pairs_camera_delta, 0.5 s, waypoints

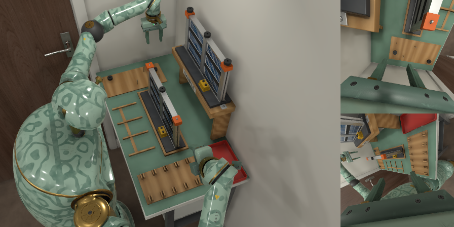R 82 147 1070, -25 -8 96, 26 95 15, 69. L -77 -354 1563, -1 62 79, -95 24 -20, 53. Base. Camera 1259, 1 -61 -79

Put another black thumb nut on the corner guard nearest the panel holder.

R: position x=+0 y=+0 z=+0 rotation rx=+0.0 ry=-0.1 rz=+0.0 | L: position x=-5 y=+23 z=+92 rotation rx=+0.6 ry=-3.3 rz=-4.2 | base forward=+0 left=+0 turn_left=+0.0
